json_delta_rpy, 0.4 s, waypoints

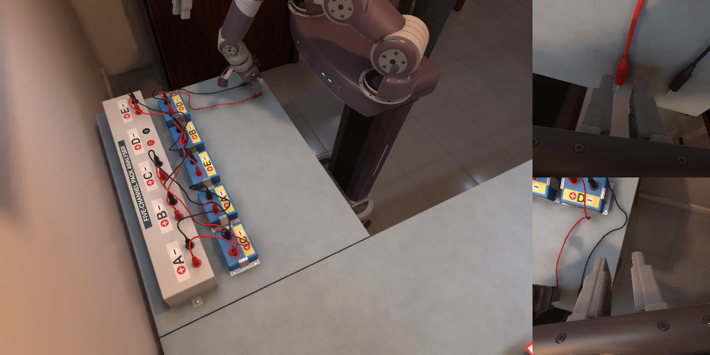R 415 -337 259, 31 14 -94, 41 -91 0, 25. L 255 -168 43, -35 -4 -94, 15 -99 -2, 22. Base. Camera 615 655 870, -24 -49 -84, -90 43 0

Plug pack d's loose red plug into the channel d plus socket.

{"right": {"position": {"x": 0.5, "y": 0.0, "z": -0.2}}, "left": {"position": {"x": -1.3, "y": 1.5, "z": -20.2}, "rotation": {"roll": -2.5, "pitch": 14.1, "yaw": 0.1}}, "base": {"forward": 0.0, "left": 0.1, "turn_left": 0.0}}
